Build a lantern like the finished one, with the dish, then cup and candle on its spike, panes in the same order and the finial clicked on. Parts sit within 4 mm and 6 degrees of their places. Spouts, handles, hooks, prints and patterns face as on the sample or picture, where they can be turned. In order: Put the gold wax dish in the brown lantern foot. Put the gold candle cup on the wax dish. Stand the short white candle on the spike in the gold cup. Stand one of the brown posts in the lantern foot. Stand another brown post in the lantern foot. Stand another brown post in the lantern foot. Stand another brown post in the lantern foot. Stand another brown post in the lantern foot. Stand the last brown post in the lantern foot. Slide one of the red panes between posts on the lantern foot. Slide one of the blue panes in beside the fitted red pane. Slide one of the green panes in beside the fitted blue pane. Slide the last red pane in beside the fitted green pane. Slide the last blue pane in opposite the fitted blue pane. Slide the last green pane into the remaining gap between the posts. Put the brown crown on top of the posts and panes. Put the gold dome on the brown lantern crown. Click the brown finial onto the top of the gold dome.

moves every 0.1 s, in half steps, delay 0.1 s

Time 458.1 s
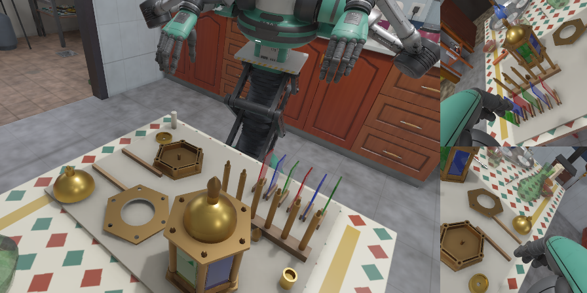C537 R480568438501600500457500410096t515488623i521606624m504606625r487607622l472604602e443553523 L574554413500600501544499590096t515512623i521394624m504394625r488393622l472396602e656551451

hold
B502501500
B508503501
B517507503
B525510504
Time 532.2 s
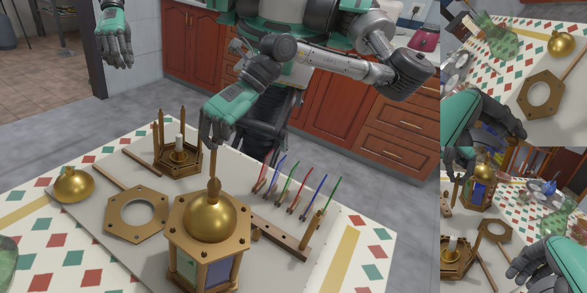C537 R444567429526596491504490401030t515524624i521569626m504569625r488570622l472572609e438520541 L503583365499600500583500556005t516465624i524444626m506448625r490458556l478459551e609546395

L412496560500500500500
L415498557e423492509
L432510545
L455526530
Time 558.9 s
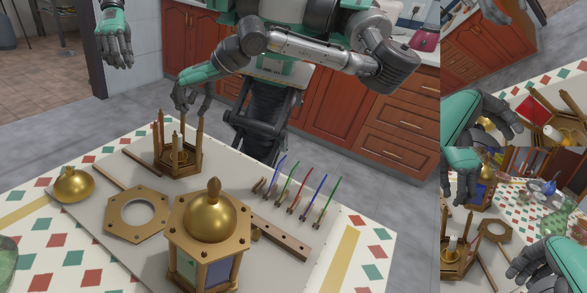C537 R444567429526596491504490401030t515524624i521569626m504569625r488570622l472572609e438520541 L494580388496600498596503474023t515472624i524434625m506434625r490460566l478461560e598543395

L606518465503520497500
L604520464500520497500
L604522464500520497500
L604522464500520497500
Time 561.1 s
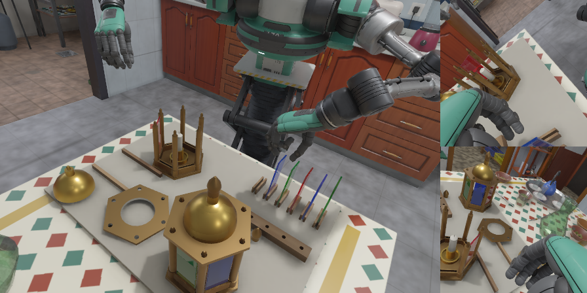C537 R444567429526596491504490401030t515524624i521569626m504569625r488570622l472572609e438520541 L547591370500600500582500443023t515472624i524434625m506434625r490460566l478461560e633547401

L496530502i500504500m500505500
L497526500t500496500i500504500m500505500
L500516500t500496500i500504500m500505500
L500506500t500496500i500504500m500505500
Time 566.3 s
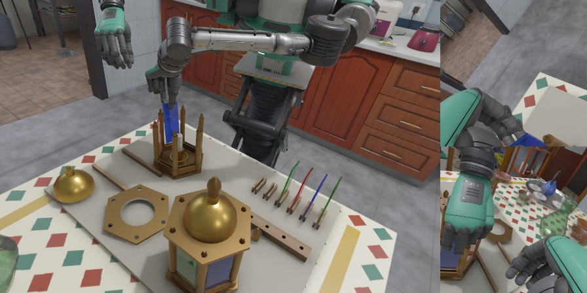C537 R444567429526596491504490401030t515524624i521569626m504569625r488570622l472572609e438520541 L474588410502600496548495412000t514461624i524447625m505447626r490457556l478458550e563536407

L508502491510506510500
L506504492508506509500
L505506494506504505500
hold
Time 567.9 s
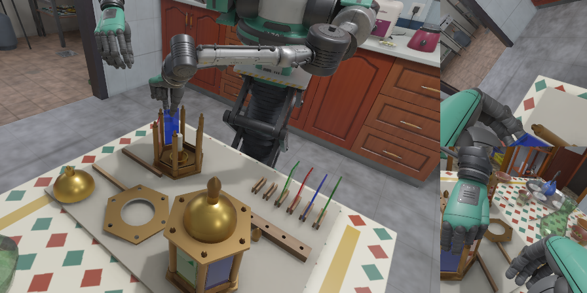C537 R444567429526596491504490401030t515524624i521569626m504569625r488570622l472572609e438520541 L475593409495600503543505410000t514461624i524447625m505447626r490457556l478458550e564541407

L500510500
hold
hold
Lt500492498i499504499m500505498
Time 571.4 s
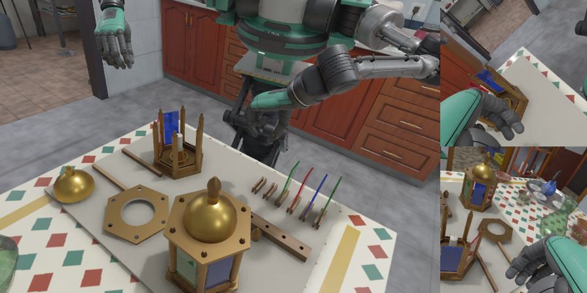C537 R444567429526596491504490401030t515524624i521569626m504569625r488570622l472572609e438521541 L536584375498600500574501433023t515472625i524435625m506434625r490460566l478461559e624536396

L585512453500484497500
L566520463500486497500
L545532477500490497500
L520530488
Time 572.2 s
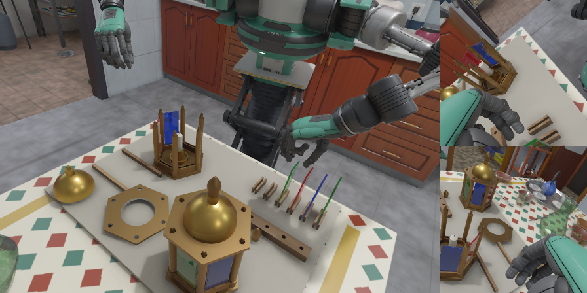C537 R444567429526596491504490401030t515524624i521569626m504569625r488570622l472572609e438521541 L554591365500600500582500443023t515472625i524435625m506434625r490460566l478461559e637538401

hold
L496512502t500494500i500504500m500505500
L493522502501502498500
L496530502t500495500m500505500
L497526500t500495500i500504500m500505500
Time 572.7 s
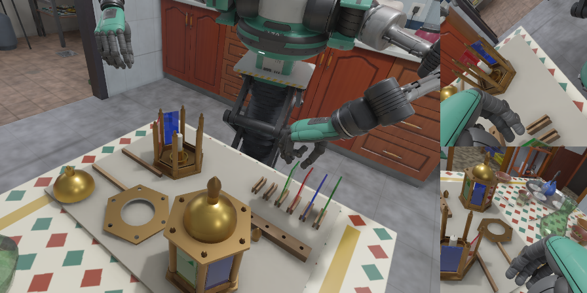C537 R444567429526596491504490401030t515524624i521569626m504569625r488570622l472572609e438521541 L553594365500600501582500442014t515467625i524438625m506438625r490460566l478461559e635539400

L500518500t500495500m500505500
Lt500495500i499504500m500505500
Lt500495500i499504500m500505500
Lt500495500i500504500m500505500
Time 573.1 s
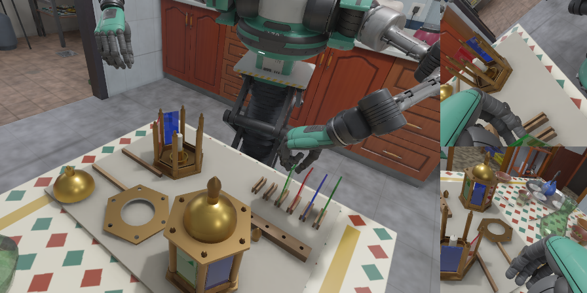C537 R444567429526596491504490401030t515524624i521569626m504569625r488570622l472572609e438521541 L553597365500600501582500442004t515462625i524442625m506444625r490460566l478461559e635540400

Lt500500499i500504500m500500499
Lt500500499i500504500m500500499
Lt501494499i500501500m500503499
Lt501487496i499502498m499507498r500499498l501499499
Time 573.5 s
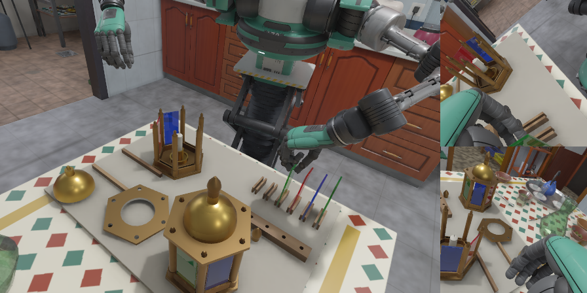C537 R444567429526596491504490401030t515524624i521569626m504569625r488570622l472572609e438521541 L553597365500600501582500442002t515462625i524446626m507445625r490460566l478461559e635540400

L500496500t502481493i498505497m499509496r500500497l501499497
L500486500t502480492i498508497m499510495r500500497
L500470500t502482493r500500497l501500497
L500450503r500500497e506476499
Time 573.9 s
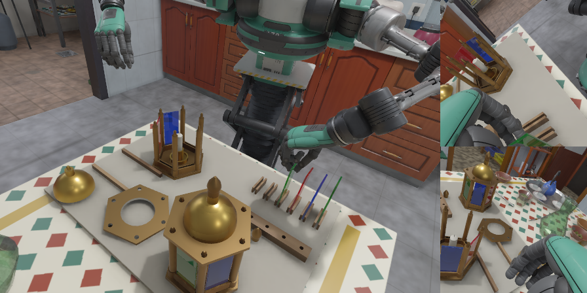C537 R444567429526596491504490401030t515524624i521569626m504569625r488570622l472572609e438521541 L553596365500600501582500442000t515459624i523445625m506446626r490460563l479460557e635539400

L499436507498498499500r500500497l500500498
L497442529498490499500
L494460555500478500500m499510495r500499497l500499498
L492480576501468498500
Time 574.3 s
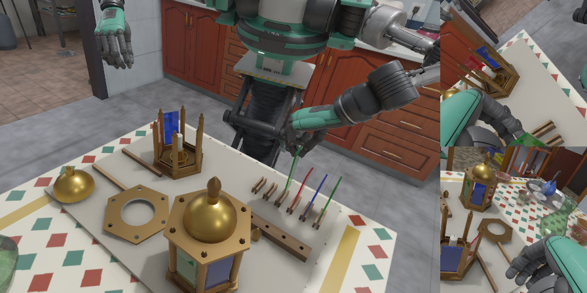C537 R444567429526596491504490401030t515524624i521569626m504569625r488570622l472572609e438521541 L553585368501600500583499445000t515459624i523445625m506446626r490460560l479460554e638535401

L491492588501464498500
L490498595501462498500r500499498l500499498
L489500596503460500500
L486500594502460501500
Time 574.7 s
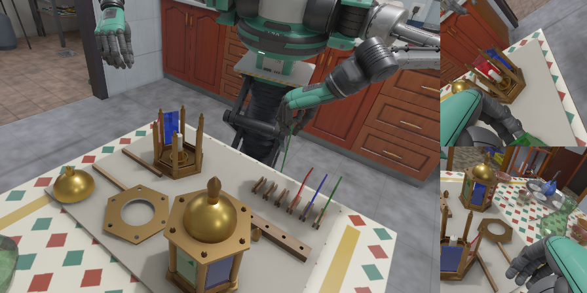C537 R444567429526596491504490401030t515524624i521569626m504569625r488570622l472572609e438521541 L551583384502600500594498466000t515459624i523445625m506446626r490459558l478459552e649534407

L484500590500460500500r500499499
L479498580501460498500e509488508
L470498571503460500500
L464498561503460500500
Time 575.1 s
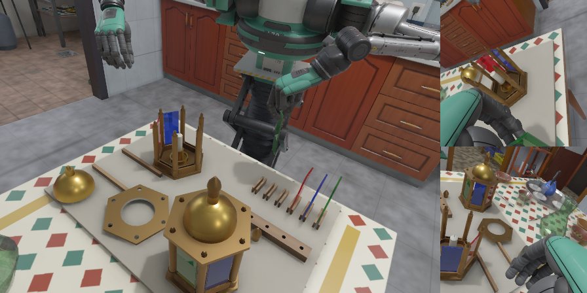C537 R444567429526596491504490401030t515524624i521569626m504569625r488570622l472572609e438521541 L548583403502600500600498494000t515459624i523445625m506446626r490458556l478459551e654532412

L457500553501460498500
L449500541501460498500
L442498530501460498500
L435498520500458500500
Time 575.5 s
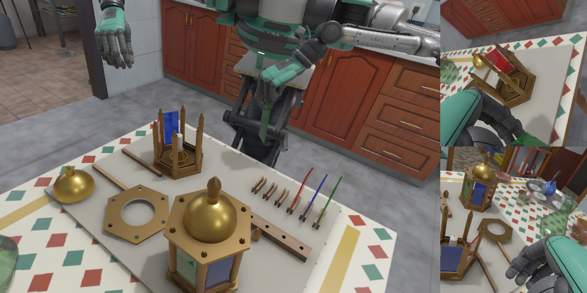C537 R444567429526596491504490401030t515524624i521569626m504569625r488570622l472572609e438521541 L539582414502600501598498522000t515459624i523445625m506446626r490458556l478459551e647532406

L429498512500458500500
L421498503500460500500
L414498495501460498500t501483494m499511495r499499500e380496467
L409498485501460498500e376494479
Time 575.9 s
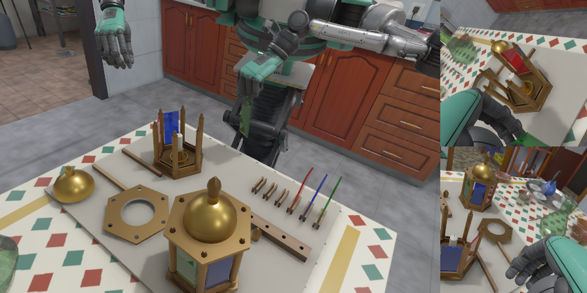C537 R444567429526596491504490401030t515524624i521569626m504569625r488570622l472572609e438521541 L525582417502600502588497548000t515459624i523445625m506446626r490458556l478459551e626533396

L405496480500460500500e379494490
L404498479500460500500
L405500480500460500500
L417510482500464500500
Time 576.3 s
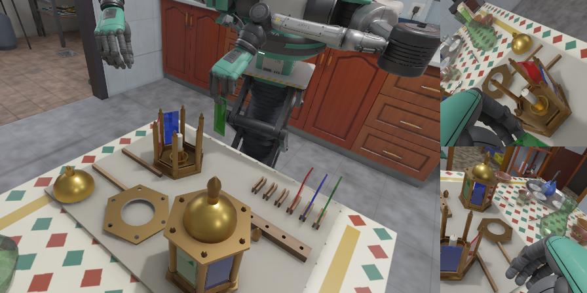C537 R444567429526596491504490401030t515524624i521569626m504569625r488570622l472572609e438521541 L505582413503600503570496571000t515460625i523446625m505447626r490457556l478459551e601532393

L433522484500470500500
L460530489500480500500
L484528495500490500500
L498518499
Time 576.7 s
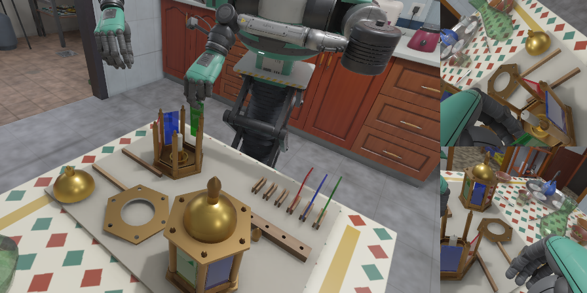C537 R444567429526596491504490401030t515524624i521569626m504569625r488570622l472572609e438521541 L491586410502600504554495584000t515460625i523446625m505447626r490457556l478459551e584535397

hold
L502500501499500502500
hold
hold
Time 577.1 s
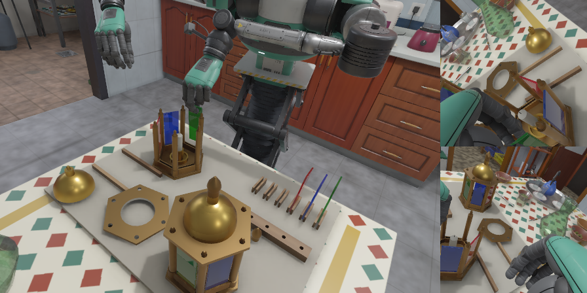C537 R444567429526596491504490401030t515524624i521569626m504569625r488570622l472572609e438521541 L491588410502600504552496585000t515460625i523446625m505447626r490457556l478459551e583536397

L500500497499500502500
L498500496497502503500
L495500493495508503500
L491502492491510505500e504492498
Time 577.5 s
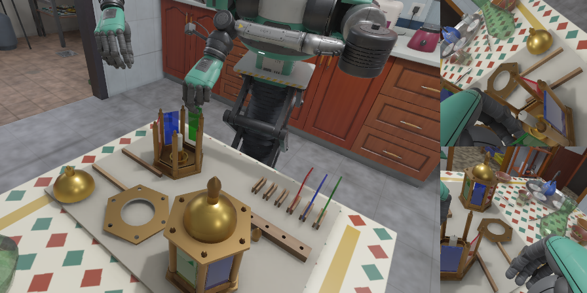C537 R444567429526596491504490401030t515524624i521569626m504569625r488570622l472572609e438521541 L490588410501600502553498585000t515460625i523446625m505447626r490457556l478459551e584536397

L493504492492508504500
L495504496495506503500t500483493m500510494
L497502497
hold
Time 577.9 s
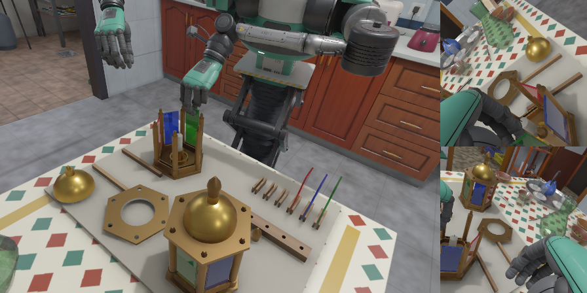C537 R444567429526596491504490401030t515524624i521569626m504569625r488570622l472572609e438521541 L489589408498600497558503581000t514460625i523446625m505447625r490457556l478459551e585535396

hold
L502500501
hold
L500502500
L499504502
L497508503
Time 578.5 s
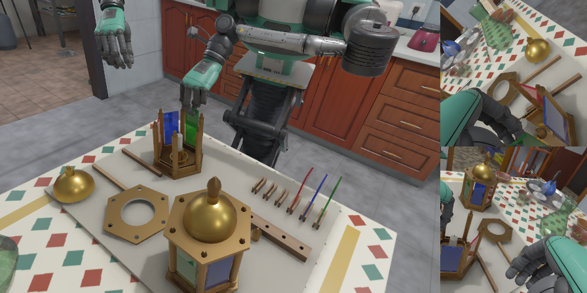C537 R444567429526596491504490401030t515524624i521569626m504569625r488570622l472572609e438521541 L489589408498600497558503581000t514460625i523446625m506447625r490457556l478459551e585535396

L499510502
L500514500
L502516501
L502518501
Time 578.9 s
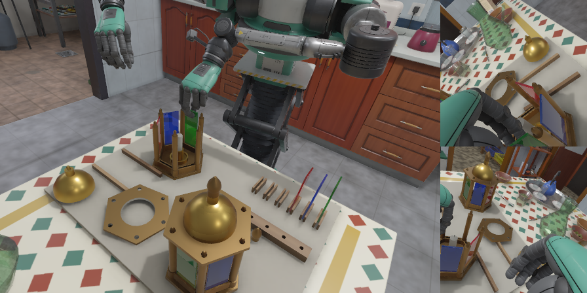C537 R444567429526596491504490401030t515524624i521569626m504569625r488570622l472572609e438521541 L488591408498600497558503581000t514460625i523446625m506447625r490457556l478459551e584536397

L500516500
L500510500
L500504500
hold
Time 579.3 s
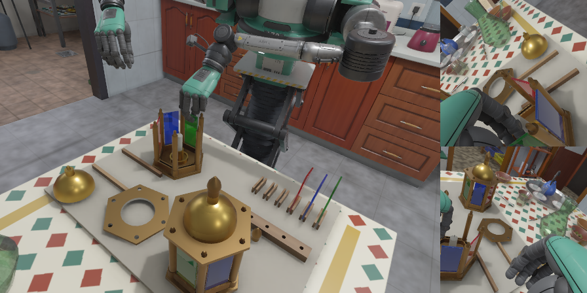C537 R444567429526596491504490401030t515524624i521569626m504569625r488570622l472572609e438521541 L489594408498600497558503581000t514460625i523446625m506447625r490457556l478459551e584538397

hold
Lt500491497i499504498m500505497
Lt500500501i500501500m500501500
Lt500501500i500499500m500499500
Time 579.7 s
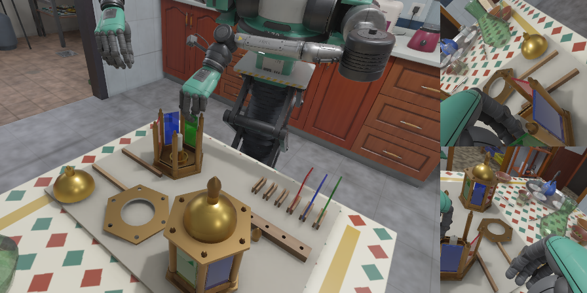C537 R444567429526596491504490401030t515524624i521569626m504569625r488570622l472572609e438521541 L489594408498600497558504581000t514460625i523446625m506447625r490457556l478459551e584538397

Lt500501499i500498500m500498500
Lt500501499i500497500m500497500
Lt500502500i500497500m500497500
Lt500508500i500492500m500492500r500502503l500501501
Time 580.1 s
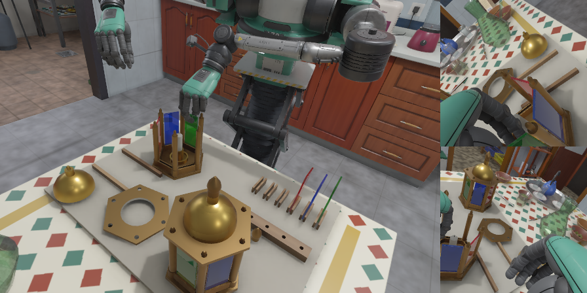C537 R444567429526596491504490401030t515524624i521569626m504569625r488570622l472572609e438521541 L489595408498600497558503581004t514463625i523443625m506444625r490457556l478459551e584538397

Lt501510500i500491500m500491500r500503504l501502505
Li500494500r500502507l500501504
Lt501504500
Lt500501500r500500504l500500502
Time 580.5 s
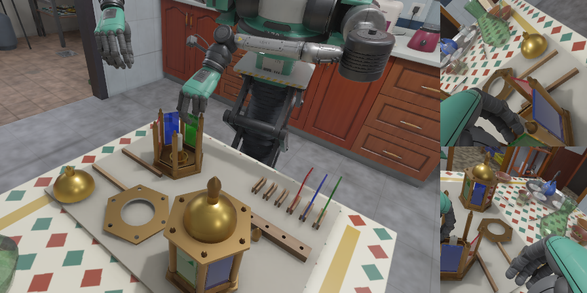C537 R444567429526596491504490401030t515524624i521569626m504569625r488570622l472572609e438521541 L489595408498600497558503581022t515472625i523435625m506435625r490460561l478460555e584538397

hold
L500492500m501499500r500500502l501500502
L500478500
L500460500l500500502
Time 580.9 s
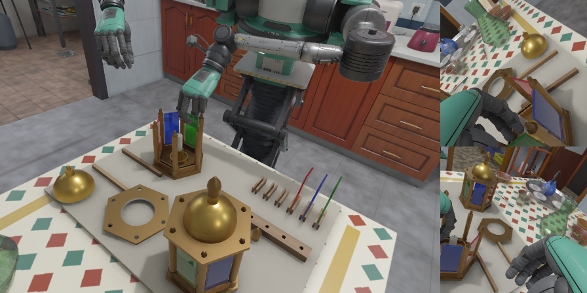C537 R444567429526596491504490401030t515524624i521569626m504569625r488570622l472572609e438521541 L489594408498600497558503581024t515473625i523435625m506434625r490460565l478460557e584538397

L503442500e504470495
L513440493500508500500l500500501e523468490
L531454481500518500500e550476486
L549476468500528500500l501501501e581488483
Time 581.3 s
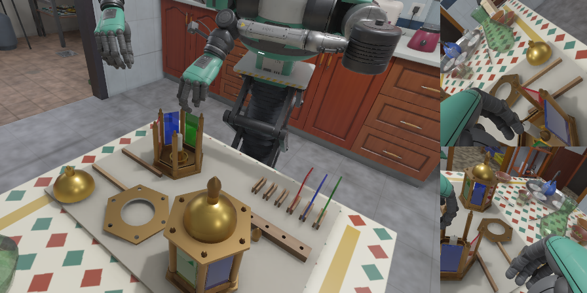C537 R444567429526596491504490401030t515524624i521569626m504569625r488570622l472572609e438521541 L489585408498600497560503580024t515473625i523435625m507434625r490460566l478460559e586533396

L560494461500536500500e597496486
L562504458500540500500
L564506456500540500500
L562506458500540500500
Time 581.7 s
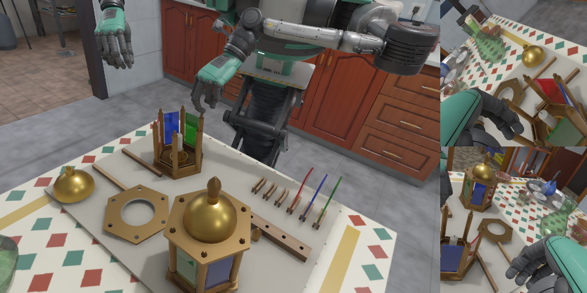C537 R444567429526596491504490401030t515524624i521569626m504569625r488570622l472572609e438521541 L500582400498600498577503564024t515473625i523435625m507434625r490460566l479461560e604532393

L564506459501540498500
L564508459500540497500e583496516
L564508456498540499500e575496519
L564508456500540500500e566498520
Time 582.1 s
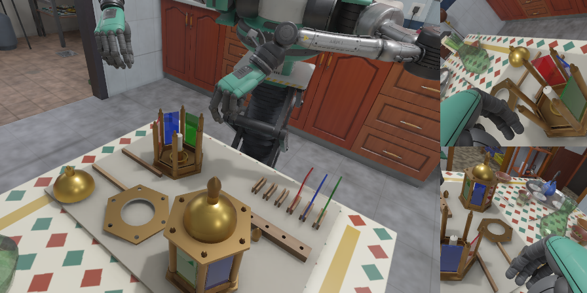C537 R444567429526596491504490401030t515524624i521569626m504569625r488570622l472572609e438521541 L513584392498600499592502540024t515473625i523435625m507434625r490460566l479461560e623533395

L562508458500540500500
L562508458500540500500
L564506456498540499500
L565506458498540499500
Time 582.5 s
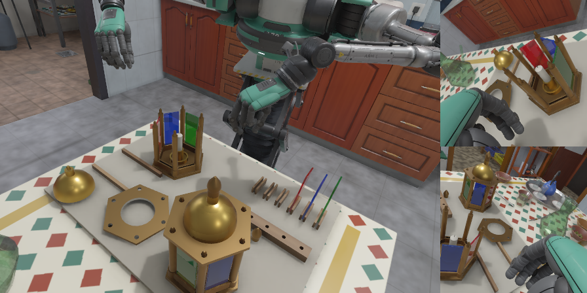C537 R444567429526596491504490401030t515524624i521569626m504569625r488570622l472572609e438521541 L526585383498600499599502513024t515473625i523435625m507434625r490460566l479461560e635533399

L564506459500542497500
L562508458501542498500
L562508458500542500500
L562508458498540499500e503502503
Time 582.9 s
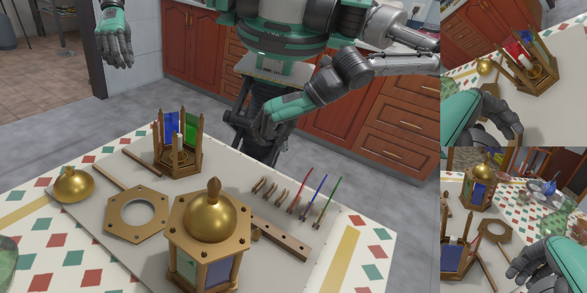C537 R444567429526596491504490401030t515524624i521569626m504569625r488570622l472572609e438521541 L540587374499600500599501485024t515473625i523435625m507434625r490460566l479461560e640536402

L562508458498540499500
L562506458498540499500
L562508458498540499500
L552510465498534499500
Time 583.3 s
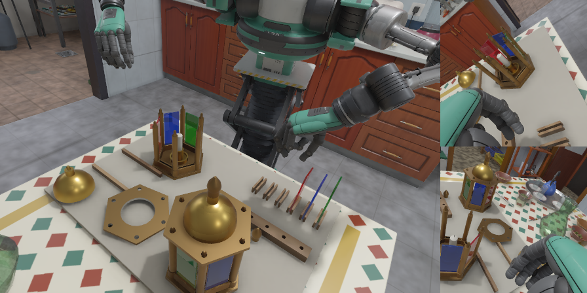C537 R444567429526596491504490401030t515524624i521569626m504569625r488570622l472572609e438521541 L553589366499600500591501458024t515473625i523435625m507434625r490460566l479461560e641537402

L533512475500524497500
L517512488500514497500
hold
hold
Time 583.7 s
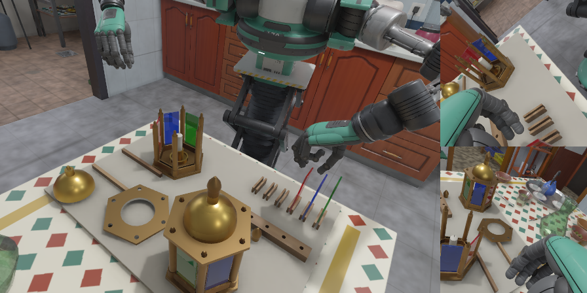C537 R444567429526596491504490401030t515524624i521569626m504569625r488570622l472572609e438521541 L560591360500600500581500442024t515473625i523435625m507434625r490460566l479461560e638538401

L500498500500500500500
hold
L500500500
L499506502t500494500i500504500m500505500
L496518502
